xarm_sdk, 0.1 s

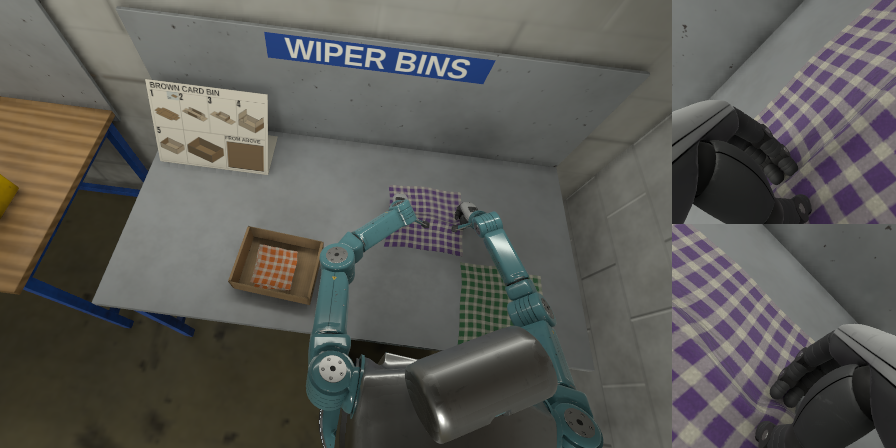R 705 -114 834, 0 0 -100, 100 9 0, 24, tips 16 29 123, 21 67 124, 5 70 124. L 685 114 834, 0 0 -100, -100 -9 0, 21, tips 16 -31 123, 21 -66 124, 4 -69 124. Base. Camera 29 257 1978, 44 5 -90, 21 -98 5
right.set_servo_cartesian([705.0, -113.8, 834.3, 179.9, -0.1, 95.0])
right.set_gripper_position(212)
right.move_thumb(15.5, 29.3, 123.0)
right.move_index(21.1, 66.6, 124.1)
right.move_middle(4.7, 70.0, 124.3)
left.set_servo_cartesian([685.3, 114.1, 834.1, 179.8, -0.1, -85.0])
left.set_gripper_position(185)
left.move_thumb(15.8, -31.5, 122.8)
left.move_index(20.8, -65.9, 124.1)
left.move_middle(4.1, -68.9, 124.0)
base.move(0.0, 0.0, 0.0)

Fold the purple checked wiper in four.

right.set_servo_cartesian([704.9, -114.2, 830.5, 180.0, -0.1, 95.0])
right.set_gripper_position(14)
right.move_thumb(17.1, 43.8, 119.1)
right.move_index(20.6, 57.1, 121.6)
right.move_middle(4.7, 63.4, 122.8)
left.set_servo_cartesian([685.3, 114.1, 830.1, 179.7, -0.1, -85.0])
left.set_gripper_position(2)
left.move_thumb(17.0, -44.3, 118.8)
left.move_index(20.3, -55.9, 121.6)
left.move_middle(4.1, -62.4, 122.6)
base.move(0.0, 0.2, 0.0)
